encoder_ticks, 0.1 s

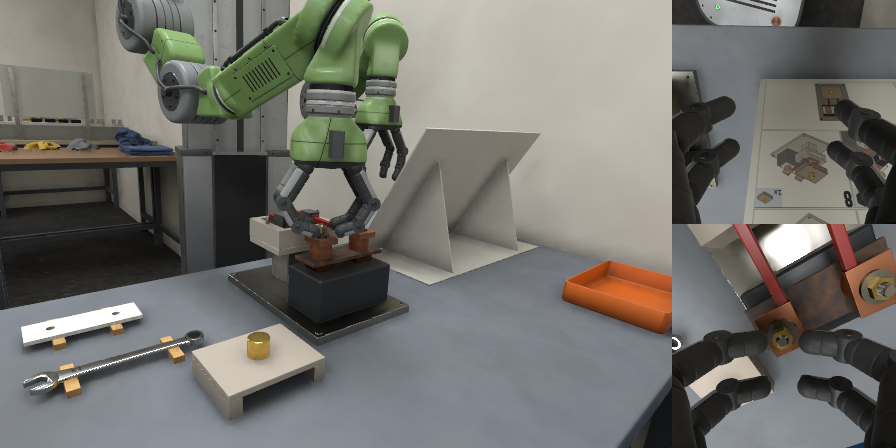R joints -22 5 31 75 123 145 69, 489 -34 125, 0 0 -100, 25 97 0, 19, tips 19 -18 130, 18 18 131, -18 17 130, -18 -18 130. L joints -2 -54 48 123 110 160 33, 250 190 168, 0 -1 -100, -20 98 0, 72, tips 18 44 146, 18 -44 147, -18 -44 147, -18 44 147. Torso joints 816. Base. Camera 948 -262 271, -86 45 -25, 46 89 5
1801,2103,2400,2906,3442,3694,2831,19,19,-18,130,18,18,131,-18,17,130,-18,-18,130,2023,1431,2592,3452,3296,3869,2425,72,18,44,146,18,-44,147,-18,-44,147,-18,44,147,816,0,0,2048

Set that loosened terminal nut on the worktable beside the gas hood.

1809,2110,2357,2958,3413,3730,3123,19,19,-18,130,18,19,130,-18,17,131,-18,-18,130,2023,1431,2592,3452,3296,3869,2425,73,18,44,147,18,-44,146,-18,-44,146,-18,44,146,816,0,0,2048
